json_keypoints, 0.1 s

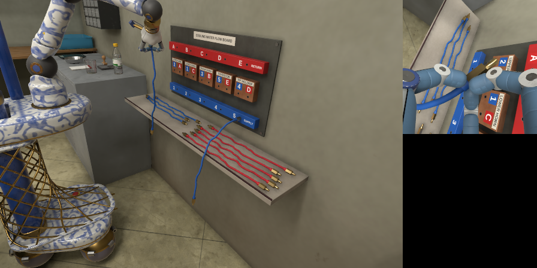R 497 -156 1143, 30 70 -65, 92 -4 38, 7, tips 0 -13 133, 7 4 126, -10 8 133. Base. Camera -50 -1236 1314, 56 69 -46, 79 -61 4
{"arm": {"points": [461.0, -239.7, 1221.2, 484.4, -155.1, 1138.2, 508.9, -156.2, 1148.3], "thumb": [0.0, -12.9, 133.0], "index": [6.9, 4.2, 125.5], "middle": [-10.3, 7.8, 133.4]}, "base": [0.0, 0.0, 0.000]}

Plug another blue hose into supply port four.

{"arm": {"points": [462.2, -277.8, 1193.3, 496.1, -197.7, 1110.0, 515.0, -200.2, 1117.8], "thumb": [0.0, -5.2, 127.3], "index": [7.7, 4.2, 127.8], "middle": [-0.3, -1.2, 124.3]}, "base": [-0.2, 0.0, 0.000]}
